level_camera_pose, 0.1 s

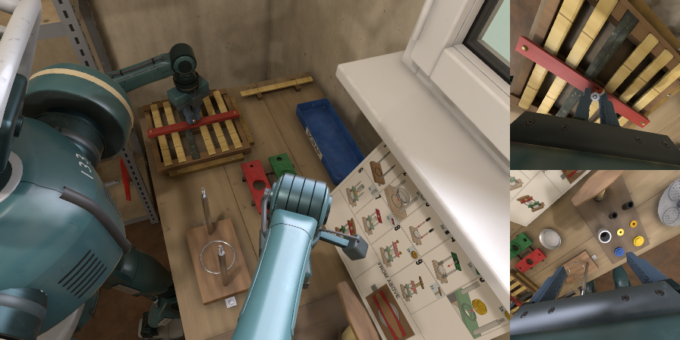R 57 573 226, 0 100 0, -2 0 -100, 110. L -176 783 782, 0 100 0, 75 0 66, 16. Base. Camera 845, 1 80 60, 100 -1 0
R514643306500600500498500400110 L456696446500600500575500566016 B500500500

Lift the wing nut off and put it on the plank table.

L456696446500600500538500593001
